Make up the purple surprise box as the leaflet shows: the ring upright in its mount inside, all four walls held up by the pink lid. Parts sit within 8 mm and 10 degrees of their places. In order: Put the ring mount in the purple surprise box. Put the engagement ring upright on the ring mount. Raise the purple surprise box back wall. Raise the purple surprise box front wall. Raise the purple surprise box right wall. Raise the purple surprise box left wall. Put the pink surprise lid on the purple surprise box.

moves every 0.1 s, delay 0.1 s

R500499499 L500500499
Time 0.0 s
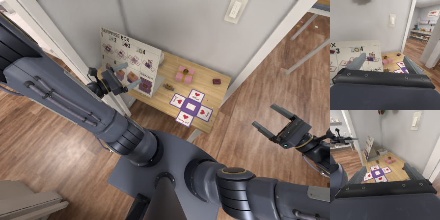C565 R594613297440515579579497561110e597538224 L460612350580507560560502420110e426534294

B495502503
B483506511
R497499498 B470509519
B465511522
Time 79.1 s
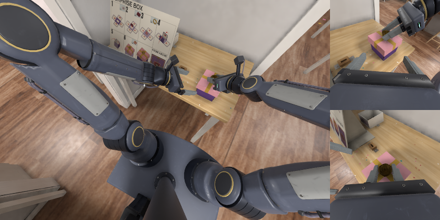C565 R554622349474564572594500533038e588535248 L527619340584550519523500403110e436531298

hold
hold
hold
hold
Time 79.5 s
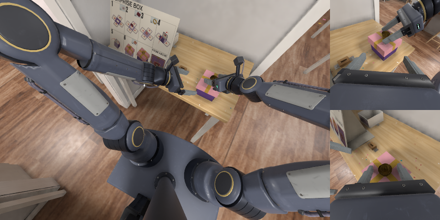C565 R555622349474564572594500533070e589535248 L528619340584550519523500403110e436531298

hold
R501488495
R505476491500500500540
R514469488 L499499498
R523469489
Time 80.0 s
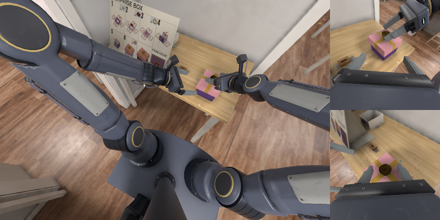C565 R555617347474564572594500533070e587533243 L528619340584550519523500403110e436531298

R528472491
R528477493
R521485496
R514490497
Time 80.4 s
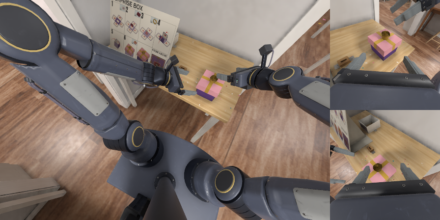C565 R566605343474564572594500533096e585532231 L527619340584550519523500403110e436531298

R507495498
hold
hold
hold
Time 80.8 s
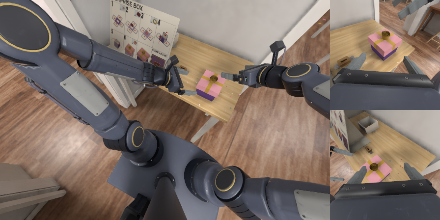C565 R571603343474564572594500534110e584531230 L527619340584550519523500403110e436531298

hold
hold
hold
hold
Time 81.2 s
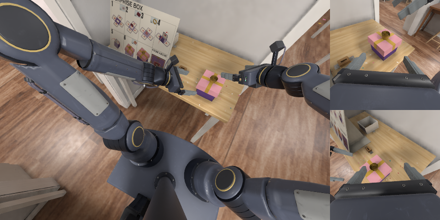C565 R570603343474564572594500534110e584531230 L527619339584550519523500403110e436531298

hold
hold
hold
hold
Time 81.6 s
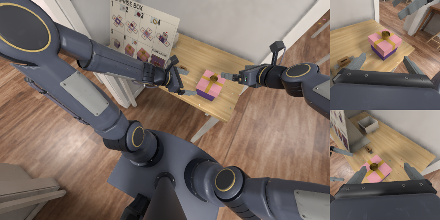C565 R570603343474564572594500534110e584531230 L527619339584550519523500403110e436531298

done
